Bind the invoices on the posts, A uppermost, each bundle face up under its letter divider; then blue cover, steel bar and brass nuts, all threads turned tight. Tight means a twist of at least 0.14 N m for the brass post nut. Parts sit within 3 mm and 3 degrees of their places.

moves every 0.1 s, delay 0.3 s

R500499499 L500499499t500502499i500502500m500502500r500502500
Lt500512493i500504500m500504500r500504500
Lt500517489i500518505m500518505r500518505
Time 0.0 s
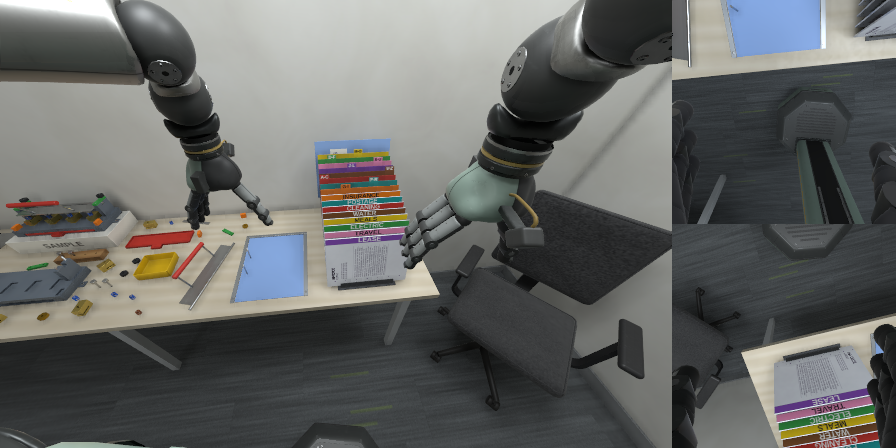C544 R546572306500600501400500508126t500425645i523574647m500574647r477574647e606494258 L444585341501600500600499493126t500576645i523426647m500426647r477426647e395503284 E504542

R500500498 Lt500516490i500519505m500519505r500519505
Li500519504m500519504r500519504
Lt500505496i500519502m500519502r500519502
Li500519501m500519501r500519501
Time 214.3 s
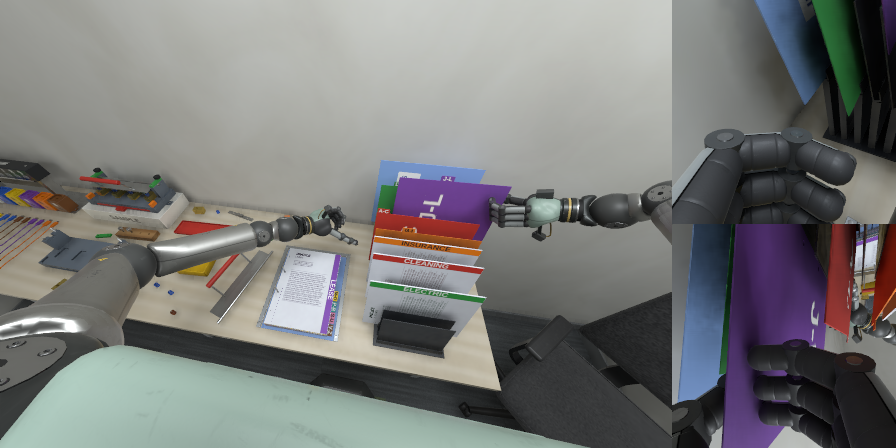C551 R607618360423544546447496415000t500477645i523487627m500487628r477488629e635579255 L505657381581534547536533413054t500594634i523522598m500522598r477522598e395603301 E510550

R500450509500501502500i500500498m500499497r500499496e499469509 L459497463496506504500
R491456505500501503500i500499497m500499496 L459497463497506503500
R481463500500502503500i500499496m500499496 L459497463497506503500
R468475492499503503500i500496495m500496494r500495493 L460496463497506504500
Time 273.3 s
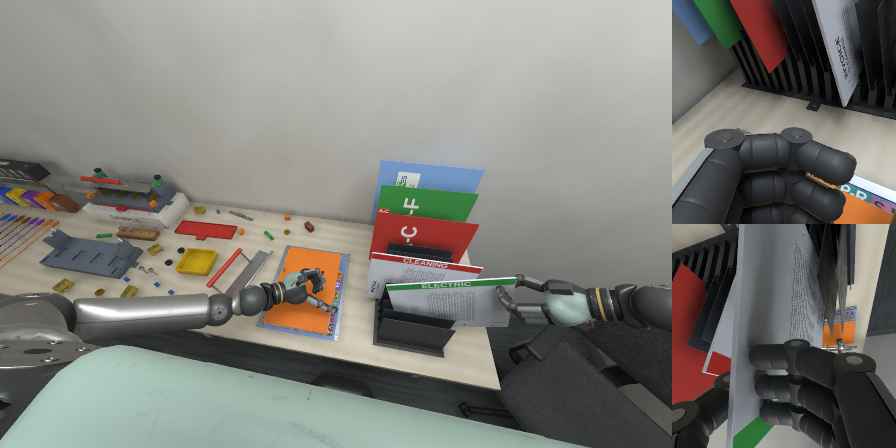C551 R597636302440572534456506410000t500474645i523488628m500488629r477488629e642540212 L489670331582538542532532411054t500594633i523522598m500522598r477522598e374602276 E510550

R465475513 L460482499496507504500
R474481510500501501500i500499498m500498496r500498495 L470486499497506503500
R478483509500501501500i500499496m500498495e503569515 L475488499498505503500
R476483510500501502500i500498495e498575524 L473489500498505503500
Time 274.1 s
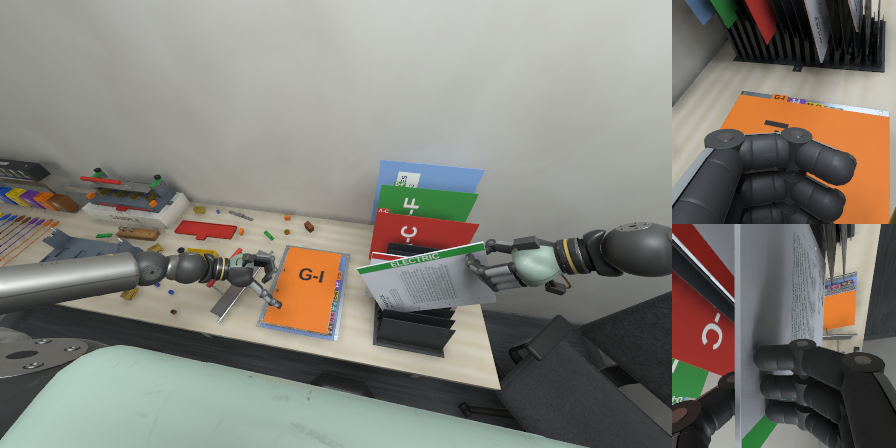C551 R574616312442576531456504410000t500478644i523491626m500492628r477493630e644569220 L455656330582553521509524403054t500594633i523522598m500522598r477522598e359570269 E510550

R459472515499501501500e490492552 L458517510496508505500
R459470515498501502500e489483550 L460518511496507505500
R459470515e487477548 L469515508497505504500
R460471514499501502500e485472545 L480510505498504503500
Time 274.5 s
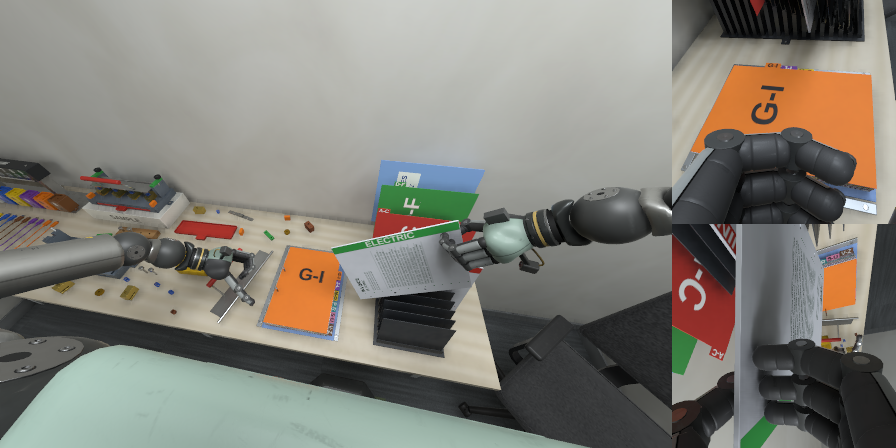C551 R557605318442576530455502411000t500477644i523491627m500491628r477492629e640581241 L438659333580559510498518402054t500594633i523522598m500522598r477522598e359566268 E510550

R464475512497503503500e487472535 L490506501
R470481509495504505500e489477525 L497501500
R479489506492506508500e494485513
R486497504490509510500e497496506
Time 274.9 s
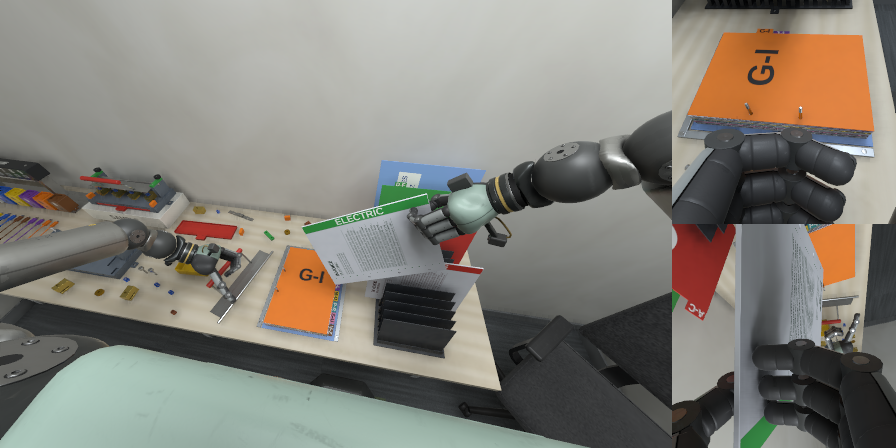C551 R539593325442576529454498411000t500477644i523490627m500491628r477492629e634571262 L426665336578563502490514401054t500594633i523522598m500522598r477522598e361571272 E510550

R491501503489511510500
R491503502488511510500
R490503502488510511500
R490502502488510511500
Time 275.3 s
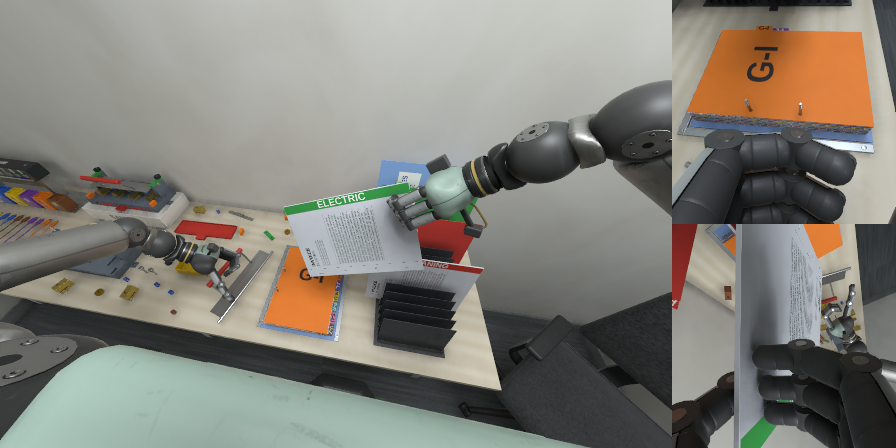C551 R529590328437573526445481419000t500477644i523490627m500491628r477492629e631564270 L425666337578563501490514401054t500594633i523522598m500522598r477522598e361572273 E510550

R490503502488511510500
R490503502488511511500 L501499498
R489506501489511511500
R487510500491511511500
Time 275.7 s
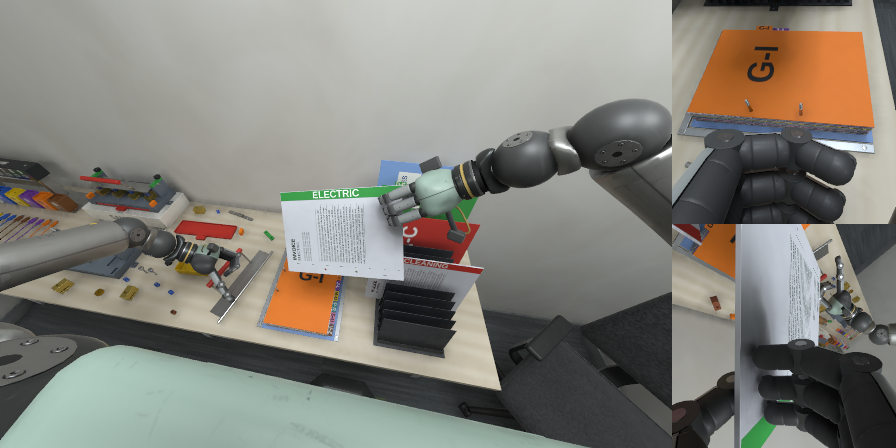C551 R524591330430568523438458434000t500477644i523490627m500491628r477491629e630569271 L425666337577563501490514401054t500594633i523522598m500522598r477522598e361572273 E510550

R483516498494512512500
R480523496496513513500
R478528495497513514500e495541483
R477530494498514514500
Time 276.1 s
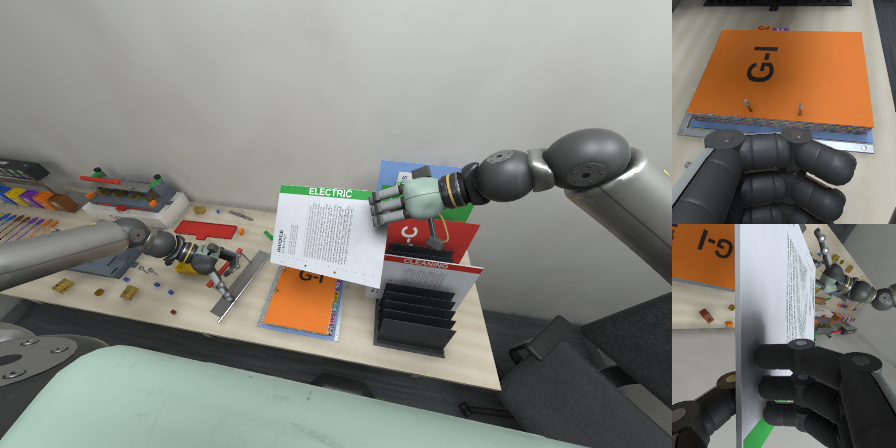C551 R518595331424560526436439453000t500477644i523491628m500491627r477491628e629576270 L425666336577563501490514401054t500594633i523522598m500522598r477522598e361572273 E510550

R476530494499514514500
R475531494499514514500
R476531494499514514500
R475531494499515514500
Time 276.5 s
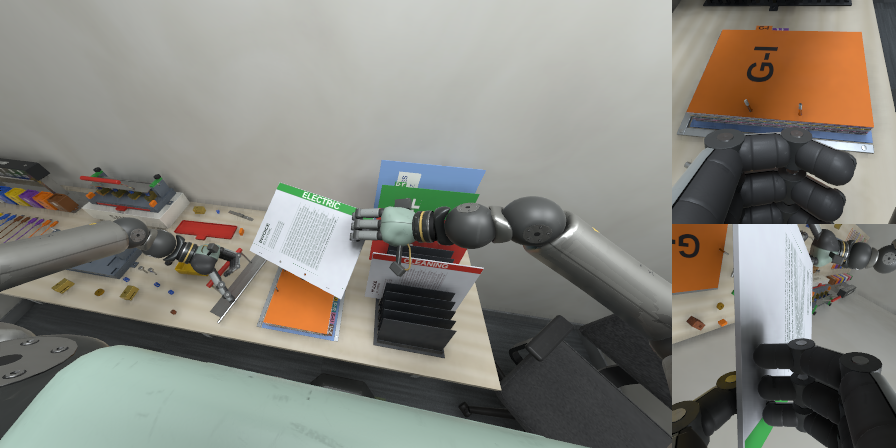C551 R508608330420546539442425469000t500477644i523491629m500491627r477491627e627592264 L425666336577563501490514401054t500594633i523522598m500522598r477522598e361572273 E510550

R475531494499515513500
R475531494500514513500
R477532493500515513500
R480532491499515512500
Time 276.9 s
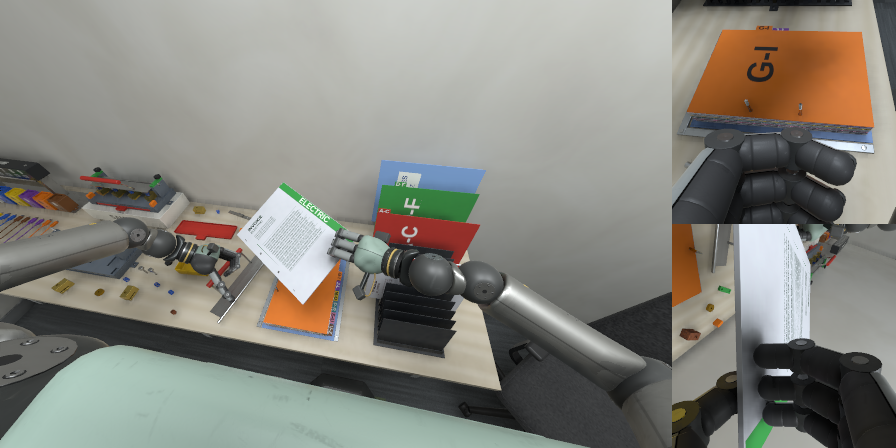C551 R497622329423532555452414483000t500476644i523491629m500491627r477491627e619612253 L425666337577563501490514401054t500594633i523522598m500522598r477522598e361572273 E510550

R485533486499516511500
R492534481499517509500
R498535477499518507500e464518453
R500535475499518507500e464513456
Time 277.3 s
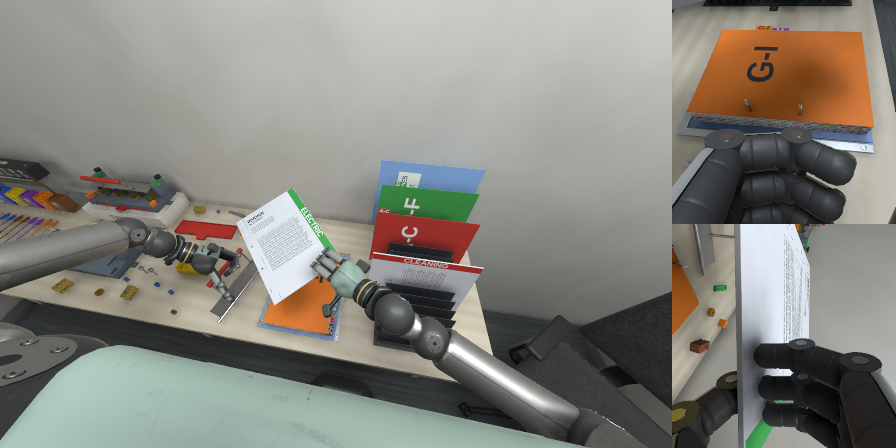C551 R487636327432521571466406495000t500476644i523491629m500491627r477491627e603631237 L426666337577563501490514401054t500594633i523522598m500522598r477522598e361572273 E510550

R500534475498518507500e462509458
R500535475498519506500e459506461
R500534477498518506500
R500534478498517506500
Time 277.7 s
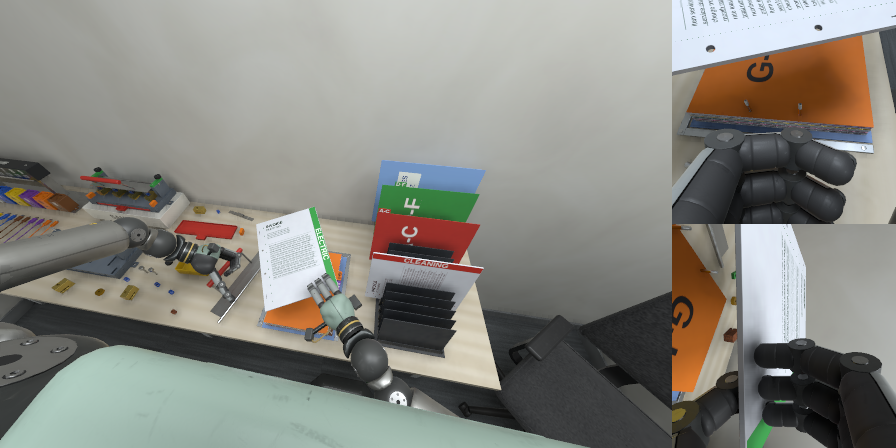C551 R487652318451517586477403506000t500476644i523491629m500491627r477491627e588639217 L426666337577563501490514401054t500594633i523522598m500522598r477522598e361572273 E510550

R501530482499513505500
R501525488500508503500
R501519493500505502500
R500511497
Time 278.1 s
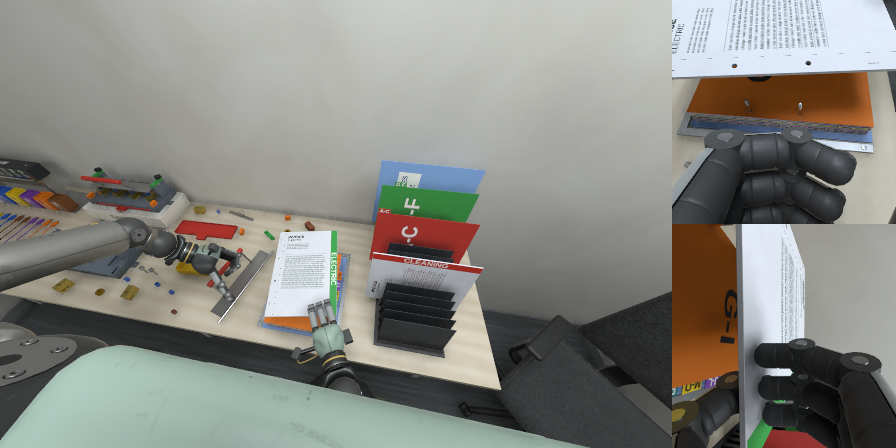C551 R487668309474518595488402515000t500476644i523491629m500491627r477491627e571641202 L426666337577563501490514401054t500594633i523522598m500522598r477522598e362572274 E510550

R500505499
hold
hold
hold
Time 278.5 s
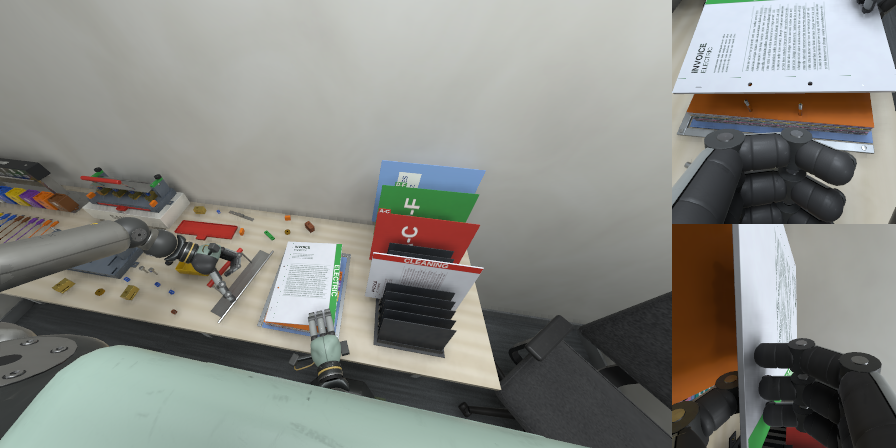C551 R488676306479519596491402517000t500476644i523491630m500491627r477491627e564641198 L426666337577563501490514401054t500594633i523522598m500522598r477522598e362572274 E510550

hold
hold
hold
R502499499 L502499498
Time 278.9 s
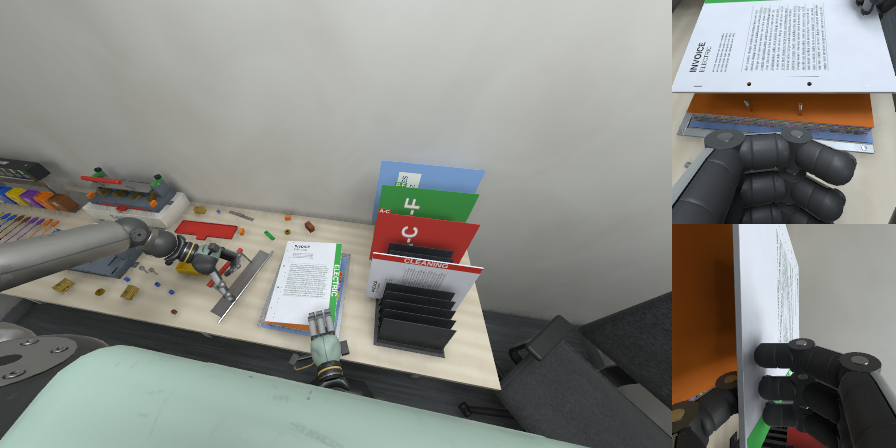C551 R488676306479519596491402517000t500476644i523491630m500491627r477491627e564641198 L426666337577563501490514401054t500594633i523522598m500522598r477522598e362572274 E510550

R503499499
hold
R501499499501500500500
hold
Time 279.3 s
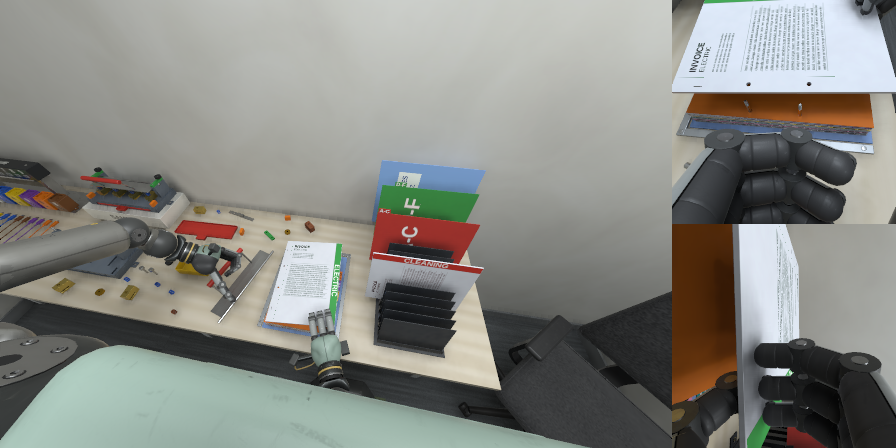C551 R488676306479519596491402517000t500476644i523491630m500491627r477491627e564641198 L426666337577563501490514401054t500594633i523522598m500522598r477522598e362572274 E510550

hold
R499499499
R497501499501501500500
R493503500500503499500
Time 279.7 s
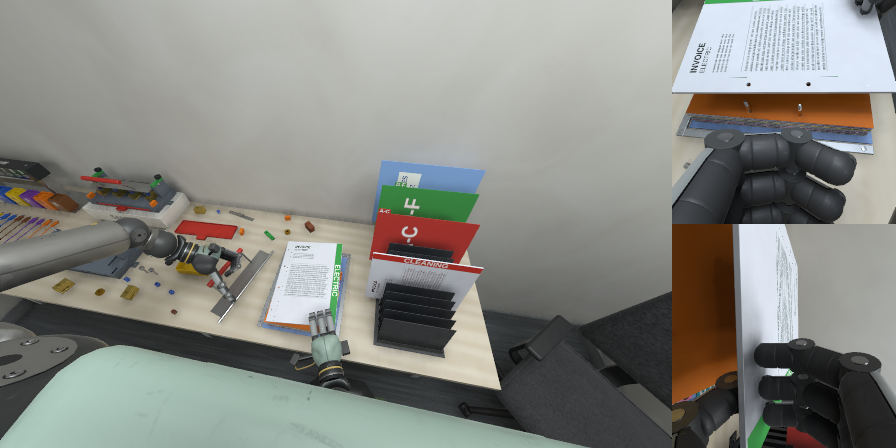C551 R488676307479519596490402517000t500476644i523491630m500491627r477491627e564641198 L426666337577563501490514401054t500594633i523522598m500522598r477522598e362572274 E510550

R489504501498505499500
R489504501498505500500
R492503500499503500500
R497501500
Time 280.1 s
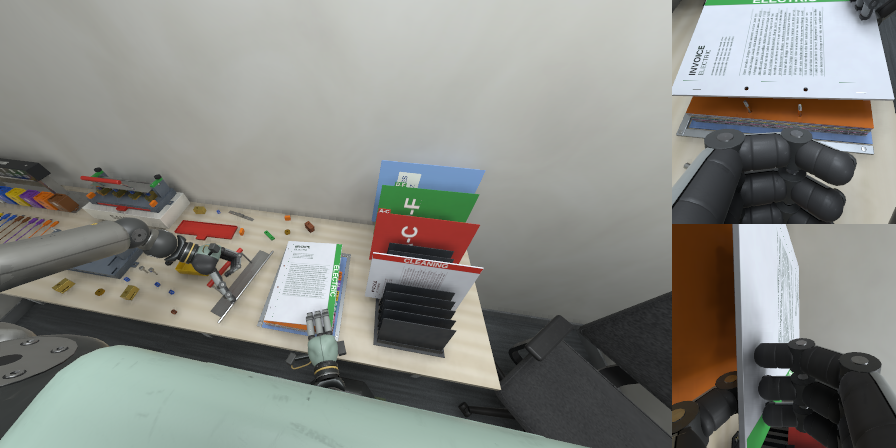C551 R485677307482520596490402518000t500476644i523491630m500491627r477491627e560641199 L426666337577563501490514401054t500594633i523522598m500522598r477522598e362572274 E510550

R500500499
R501499499501500500500
hold
hold
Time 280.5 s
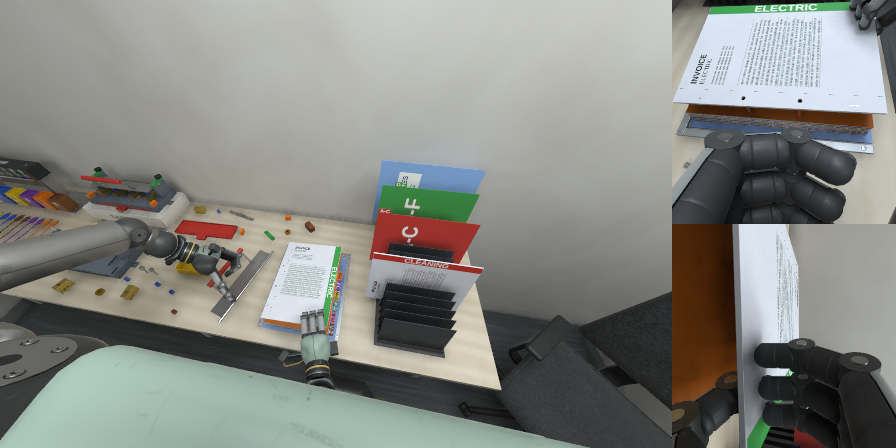C551 R483679307486522596490403521000t500476644i523491630m500491627r477491627e554641199 L426666337577563501490514401054t500594633i523522598m500522598r477522598e362572273 E510550

hold
R501500499
R501502499
R501504499501501500500
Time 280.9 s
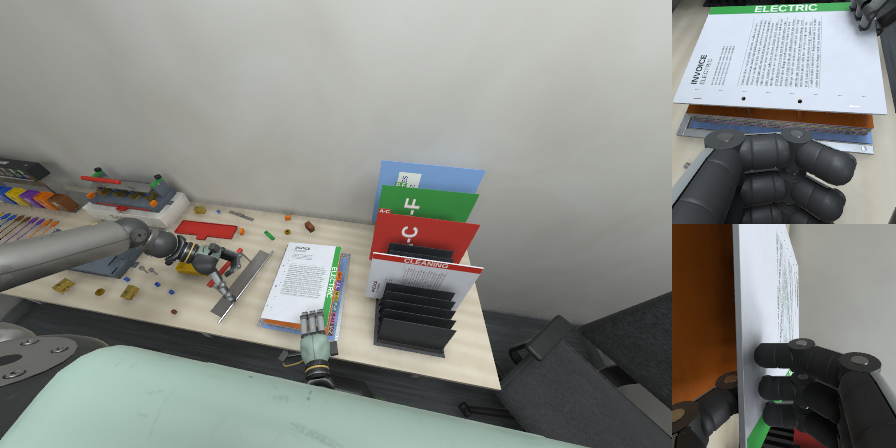C551 R483679307486522597490403521000t500476644i523491630m500491627r477491627e553641199 L426666337577563501490514401054t500594633i523522598m500522598r477522598e362572274 E510550

R501506499
R500507498
R500506499
R501503499
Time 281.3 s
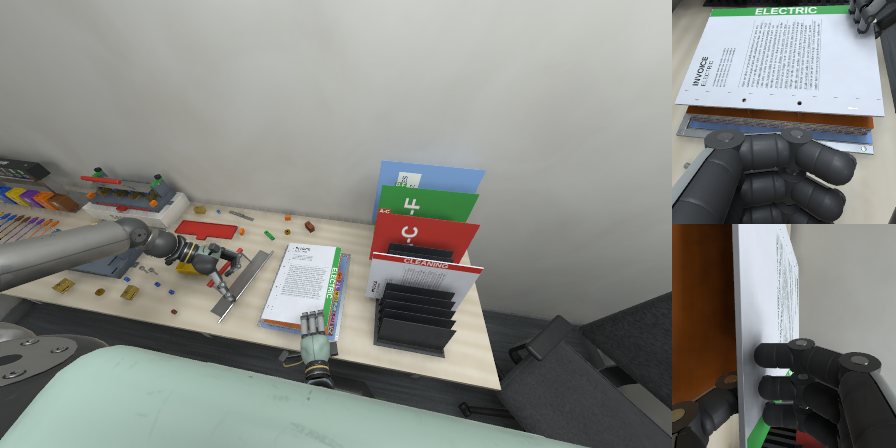C551 R483681307487522597490403521000t500476644i523491629m500491627r477491627e552641199 L426666337577563501490514401054t500594633i523522598m500522598r477522598e362572274 E510550

R501501499
hold
hold
hold
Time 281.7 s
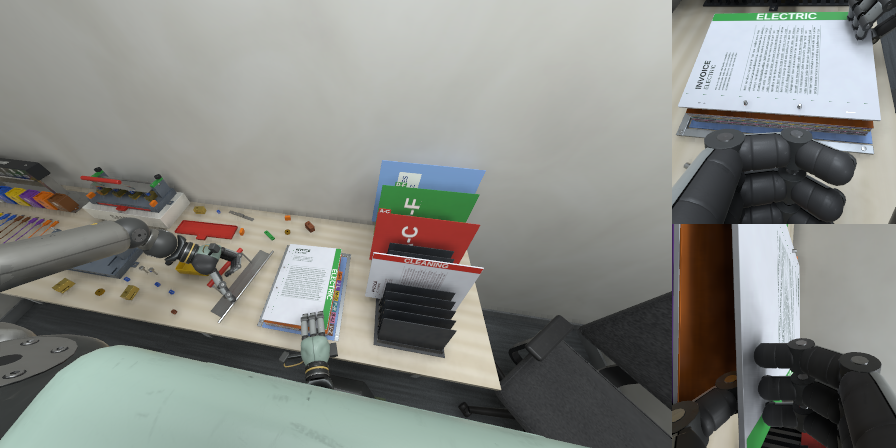C551 R483683307487522597490403521000t500476644i523491629m500491627r477491627e552641199 L426666337577563501490514401054t500594633i523522598m500522598r477522598e362572274 E510550

R501500499
R501502499500500501500
R501503499499500501500
R501502499
R501500499500500500500
